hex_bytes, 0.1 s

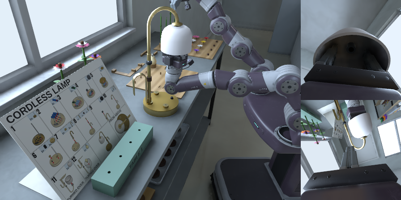R 103 230 1108, -32 33 -89, 90 -17 -39, 0. L 99 294 909, 0 -100 2, -69 1 72, 75. Base. Camera 1421, 0 55 84, 100 0 0

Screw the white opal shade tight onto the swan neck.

800800800800800800F2D7FA7F37F37F57F8A9D26B800800800
